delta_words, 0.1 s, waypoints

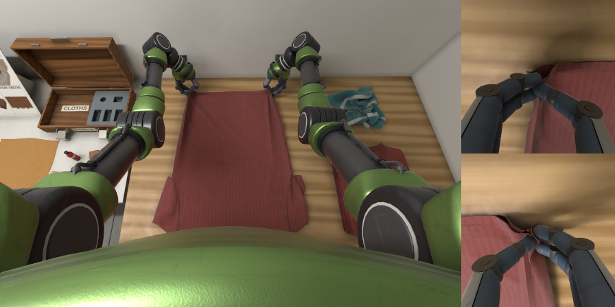R 192 762 609, 1 100 0, 100 -1 7, 0, tips 0 -10 145, 12 3 147, -12 4 146. L -186 759 604, -1 100 1, 100 1 -7, 0, tips 0 3 140, 12 -5 144, -12 -7 145. Base. Head 0 68. Camera 806, 0 93 37, 100 0 0

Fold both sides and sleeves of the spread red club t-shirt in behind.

R left 15 up 6 near 1 tipright 1t500528483i500477487m500478487 L right 16 up 8 near 2 tipleft 1t500484491i500515492m500516491 B501500500 E500499
